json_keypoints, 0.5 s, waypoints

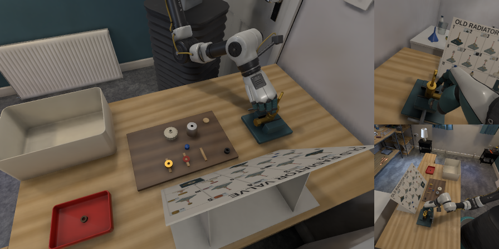R 606 -302 104, 27 31 -91, 80 -60 3, 20, tips 15 22 124, 14 71 125, 7 44 74, -10 40 66, -21 39 59. Base. Camera 696 -821 584, -41 46 -79, 76 66 -1
{"arm": {"points": [574.4, -338.8, 214.1, 590.6, -290.2, 103.8, 622.3, -313.9, 105.1], "thumb": [15.0, 22.5, 124.2], "index": [14.4, 70.6, 125.1], "middle": [6.6, 43.7, 74.5], "ring": [-9.7, 40.4, 65.8], "little": [-21.2, 39.4, 59.5]}, "base": [0.0, 0.0, 0.000]}

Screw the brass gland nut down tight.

{"arm": {"points": [615.9, -339.5, 215.6, 600.8, -294.8, 102.1, 652.6, -303.6, 103.9], "thumb": [15.1, 14.0, 124.1], "index": [15.1, 78.9, 125.2], "middle": [6.5, 43.7, 74.6], "ring": [-10.5, 40.4, 65.8], "little": [-21.0, 39.6, 59.5]}, "base": [0.1, 0.0, 0.000]}
